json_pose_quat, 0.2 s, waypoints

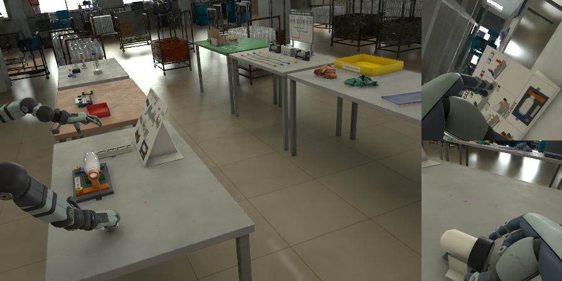R 521 -60 40, 0 64 -77, 100 1 1, 36, tips 13 6 104, 13 73 105, 6 36 62, -8 34 55. L 523 419 231, 42 20 -89, -91 4 -42, 81, tips 13 10 103, 20 -89 104, 5 -89 105, -9 -34 55. Base. Camera 569 -1231 794, 27 88 -40, 94 -34 -10
{"right": {"position": [0.521, -0.060, 0.040], "rotation": [0.241, -0.659, -0.670, -0.243], "gripper": 0.036, "thumb": [0.013, 0.006, 0.104], "index": [0.013, 0.073, 0.105], "middle": [0.006, 0.036, 0.062], "ring": [-0.008, 0.034, 0.055]}, "left": {"position": [0.523, 0.419, 0.231], "rotation": [0.225, -0.688, 0.685, -0.082], "gripper": 0.081, "thumb": [0.013, 0.010, 0.103], "index": [0.020, -0.089, 0.104], "middle": [0.005, -0.089, 0.105], "ring": [-0.009, -0.034, 0.055]}, "base": [0.000, 0.000, 0.000]}

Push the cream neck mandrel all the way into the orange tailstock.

{"right": {"position": [0.521, -0.059, 0.041], "gripper": 0.035, "thumb": [0.013, 0.008, 0.104], "index": [0.013, 0.072, 0.105]}, "left": {"index": [0.020, -0.088, 0.104]}}
